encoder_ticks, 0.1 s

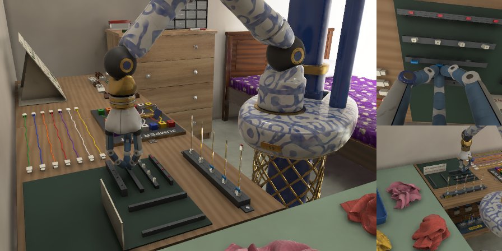R joints 32 44 6 92 -6 45 -57, 512 -241 39, 0 0 -100, 84 55 0, 2, tips 0 -9 147, 8 6 147, -7 4 146. Torso joints 480. Camera 1073 298 430, -79 -50 -36, -54 84 1
2414,2545,2116,3094,1979,2555,1403,2,0,-9,147,8,6,147,-7,4,146,480

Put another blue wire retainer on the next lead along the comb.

2414,2540,2116,3093,1979,2562,1403,0,0,-6,146,5,3,145,-5,3,146,480
